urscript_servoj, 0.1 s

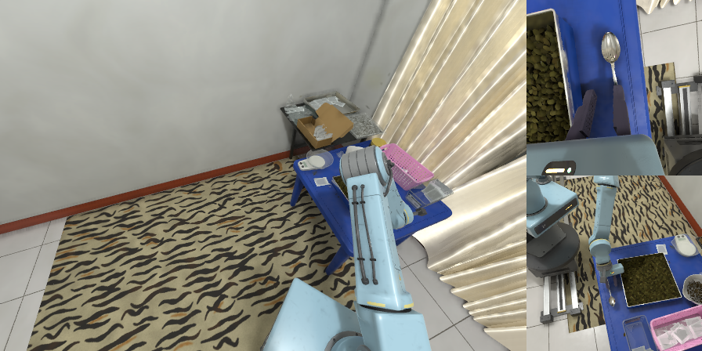R joints -29 71 -41 109 142 22 87, 617 -73 39, 45 -34 -82, -62 -79 -2, 26. Torso joints 270. Base. Camera 7 223 813, 56 32 -77, 50 -87 0
servoj([-0.5087, 1.2392, -0.7204, 1.9013, 2.4767, 0.3812, 1.5101])
rq_move(163)
set_torso([0.270])
set_base([0.000, 0.000, 0.0000])

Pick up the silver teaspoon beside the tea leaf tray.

servoj([-0.5096, 1.2426, -0.7125, 1.8944, 2.4931, 0.3513, 1.5329])
set_base([0.000, 0.000, -0.0003])
